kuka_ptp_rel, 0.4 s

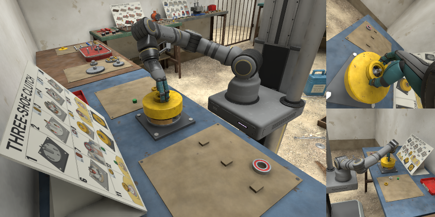R joints 67 74 109 90 -47 82 -44, 475 2 103, -2 0 -100, 26 96 0, 50, tips 13 8 105, 21 70 105, 6 70 105. Torso joints 369. Base. Camera 731 495 405, -39 -75 -54, -86 51 -8

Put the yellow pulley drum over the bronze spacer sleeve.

PTP_REL {A1 0.62, A2 1.03, A3 -1.36, A4 1.55, A5 -0.74, A6 -1.56, A7 -0.54}
GRIP(34.9)
